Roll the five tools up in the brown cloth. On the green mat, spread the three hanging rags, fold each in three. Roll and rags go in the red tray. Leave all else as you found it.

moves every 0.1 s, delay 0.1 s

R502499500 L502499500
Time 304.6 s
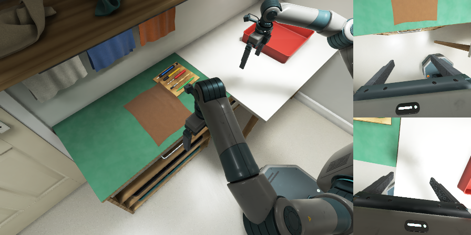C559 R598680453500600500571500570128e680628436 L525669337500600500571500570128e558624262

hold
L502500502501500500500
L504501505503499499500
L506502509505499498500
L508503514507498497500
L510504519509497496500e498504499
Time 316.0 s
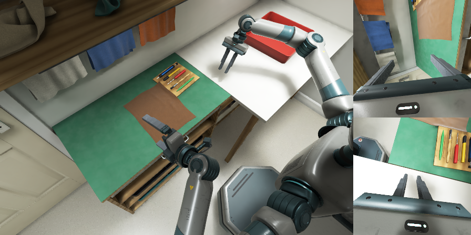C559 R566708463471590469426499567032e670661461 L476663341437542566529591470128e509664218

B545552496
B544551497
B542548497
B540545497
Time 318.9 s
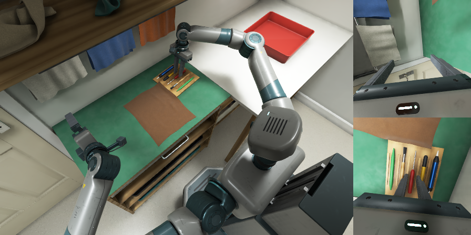C559 R504718465490599490427500568029e595658456 L411663343439542567529591469128e437664219

hold
hold
hold
R501500500
R501501500
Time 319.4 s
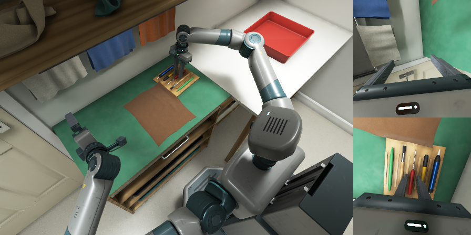C559 R504720465490599490427500568029e595658456 L411663343439542567529591469128e437664219

R501502500
R501502499
R501502499
R501502499
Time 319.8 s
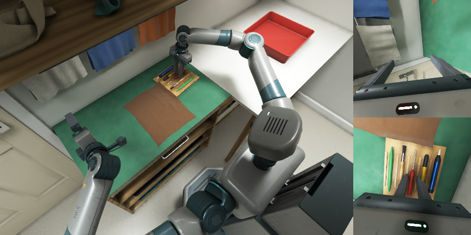C559 R504721465490599490427500568029e595658456 L411663343439542567529591469128e437664219

R502503500
R502503500
R501499500
hold
hold
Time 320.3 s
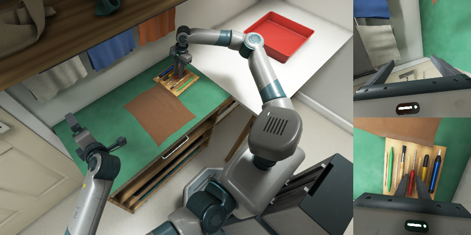C559 R504722465490599490427500568029e595659456 L411663342439542567529591469128e437664219

hold
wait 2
R502499500500500500496
hold
R501499500500501500496
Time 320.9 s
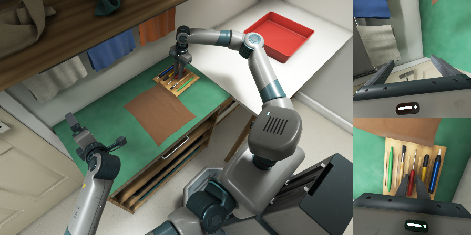C559 R504722465490599490427500568025e595659456 L411663343439542567529591469128e437664219

hold
R501499500500500500496
hold
R501499499500500500496
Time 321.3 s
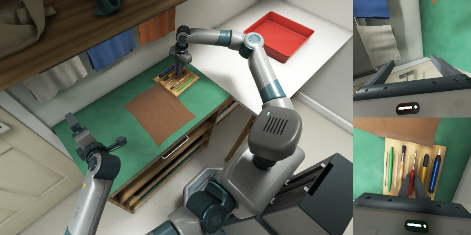C559 R504722465490599490427500569017e595658456 L411663343439542567529591469128e437664219

R501500499
R501500499500500500496
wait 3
R501490500
R501480499
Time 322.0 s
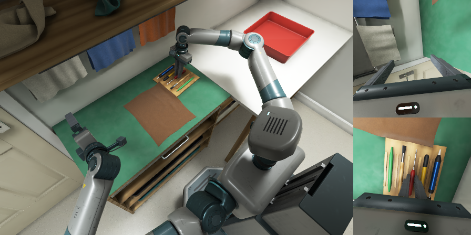C559 R504722465491599490427500569015e594659456 L411663343439542567529591469128e437664219

R499467492
R497463483
R492471469500501500500e492482493
R488484457e489486493
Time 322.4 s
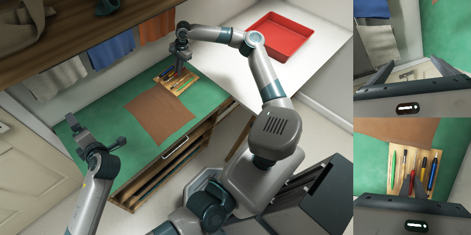C559 R504713463490599490427500569015e594655455 L411663343439542567529591469128e437664219

R485495449500502500500e487491494
R485498446e485493494
R485499446499502500500e483493493
R485499446499502500500e481493492
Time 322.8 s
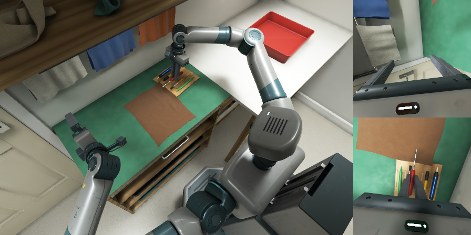C559 R499709447490599491429499570015e590650453 L411663343439542567529591469128e437664219

R486499446e479493491
R485499446499502500500e477494490
R485499446e476492488
R485500446
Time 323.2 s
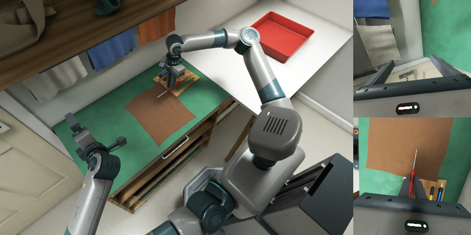C559 R493709428490599491430500572015e583647450 L411663343439542567529591469128e437664219

R485499446500502501500
R486501447
R487506451e474496486
R489513459499501500500e476500488
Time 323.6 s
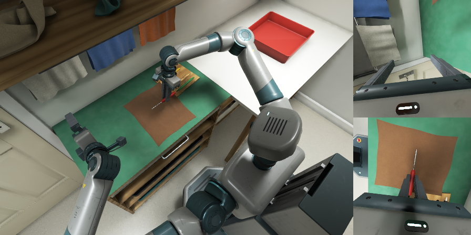C559 R488709410490599491432500573015e575644445 L411663343439542567529591469128e437664219

R493521473
R497527486
R500527495
R501522499
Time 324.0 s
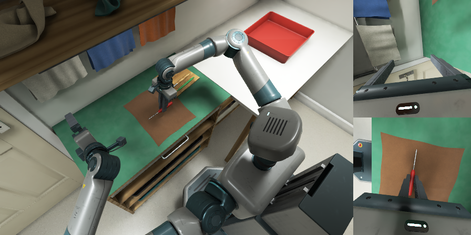C559 R484716399490599491433500574015e568645442 L411663342439542567529591469128e437664219

R501512500
hold
hold
hold
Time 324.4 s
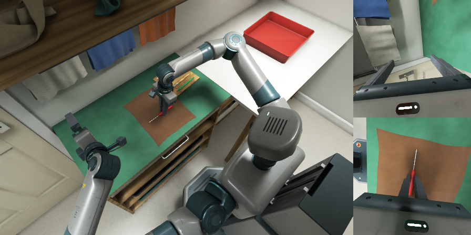C559 R484722399490599490433500574015e567649443 L411663343439542567529591469128e437664219

hold
R501500500
hold
R501501500
R501501500
R501501500
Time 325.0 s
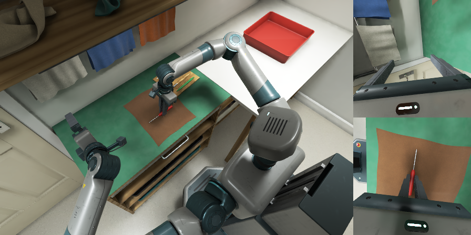C559 R484722399490599490433500574015e567649443 L411663343439542567529591469128e437664219

R501501500
R501501500
R502502500
hold
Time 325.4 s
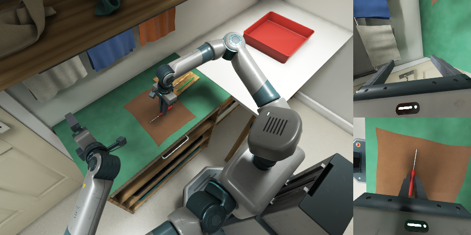C559 R484723399490599490433500574015e567649443 L411663343439542567529591469128e437664219

R501501500
R501501500
R501502500
R501499500
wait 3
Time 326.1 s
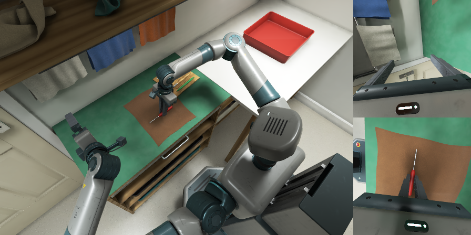C559 R484723399490599490433500574015e567650443 L411663343439542567529591469128e437664219

hold
hold
R501499500500500500510
R501500500500500501508
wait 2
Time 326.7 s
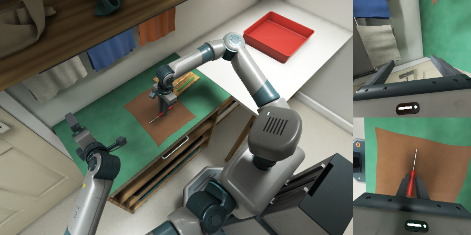C559 R484723399490599490433500574023e567650443 L411663343439542567529591469128e437664219

hold
hold
hold
R502490500
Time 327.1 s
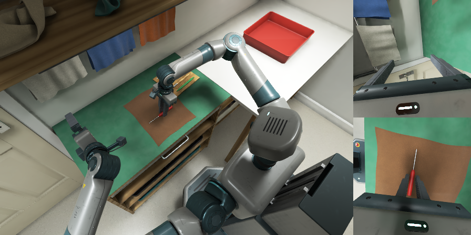C559 R484724399489599490433500574023e567650443 L411663343439542567529591469128e437664219

R502480501
R503469507499500500500
R504466516498500502500
R506474529496499504500
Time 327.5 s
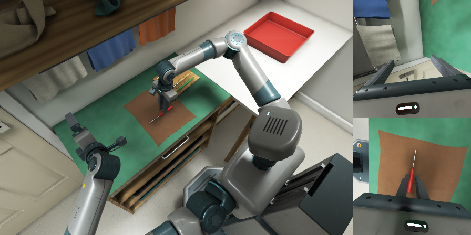C559 R485717400489599490433500574023e568647443 L411663342439542567529591469128e437664219

R508485540494499506503e533510519
R509494547492499507500e537518522
R509497549492498508500e538523522
R509498549492498509500e535525520
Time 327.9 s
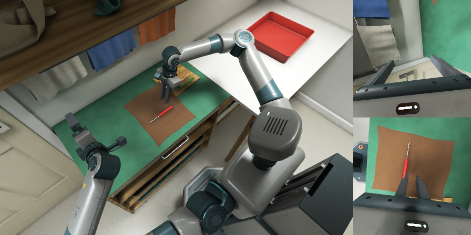C559 R487712413483597482432501573026e578649449 L411663343439542567529591469128e437664219

R509498549493498509500e533524517
R510498549493499508500e529522514
R510498549492499508503e526522512
R509498549492499508500
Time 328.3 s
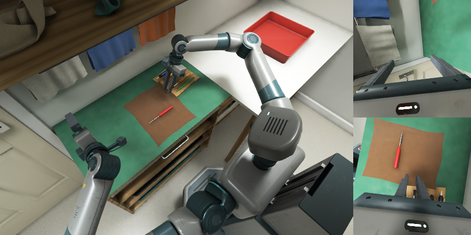C559 R489711430474593473430501571026e590657455 L411663343439542567529591469128e437664219

R509498549492499508500
R509497550493499509500
R510497550493498509500
R509498550493498509500
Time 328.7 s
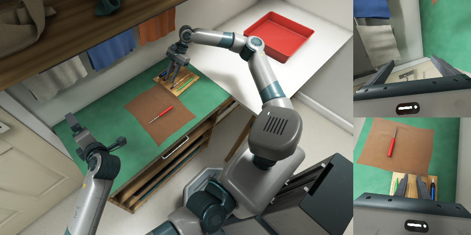C559 R492710448465587464429501570029e598665458 L411663343439542567529591469128e437664219

R507499548493499508500
R501502543494499506500e488510499
R494505537496500504500e477506497
R487507531
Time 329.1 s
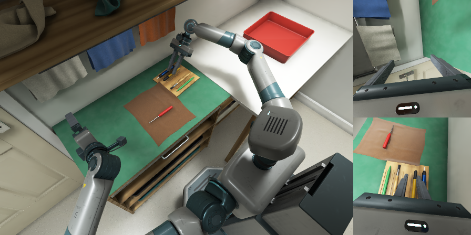C559 R494711464459580456427501569029e599671459 L411663343439542567529591469128e437664219

R484509525
R485509520
R488508514501500500500
R493505508
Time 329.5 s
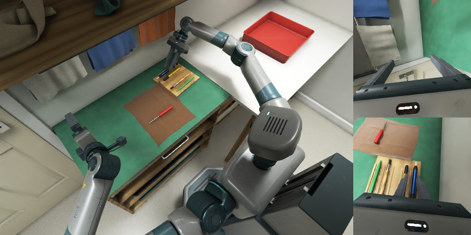C559 R488714473458579455427501569029e589672457 L411663343439542567529591469128e437664219

hold
hold
hold
R501501500
R500504500
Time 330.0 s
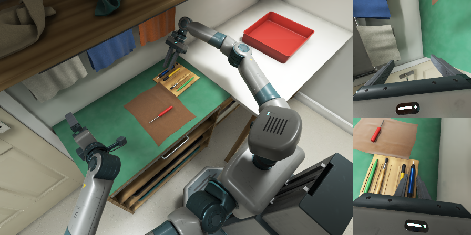C559 R487715474458579455427500569029e585673456 L411663343439542567529591469128e437664219

R500508500
R500511499
R501511499
R501509499
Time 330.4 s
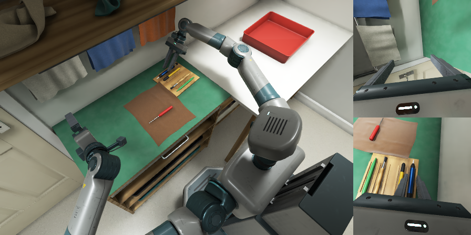C559 R487717474458579456427500569029e585674456 L411663343439542567529591469128e438664219

R501505500
hold
hold
hold
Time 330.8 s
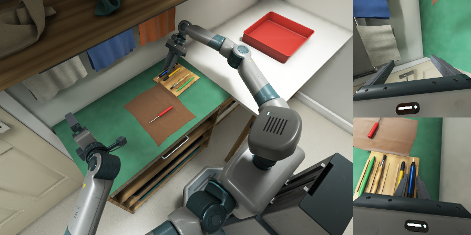C559 R486720474458579455427500569029e585676456 L411663343439542567529591469128e438664219

R501499499500500501496
hold
R501499500500500500496
R501499500500500500500
R501499499500500500496
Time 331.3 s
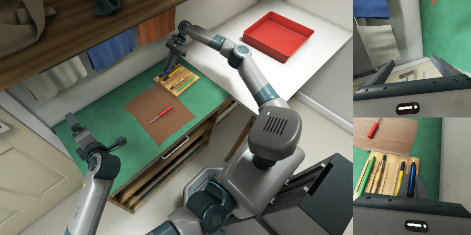C559 R486720474458579455427500569021e585676456 L411663343439542567529591469128e437664219

hold
R502499499500500500496
hold
R501499500
R501499500
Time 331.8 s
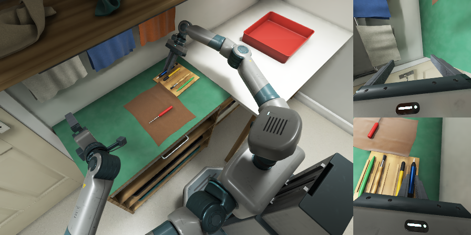C559 R486720474458579455427500569018e585676456 L411663343439542567529591469128e437664219

hold
hold
R501494500
R502489499
R503481497
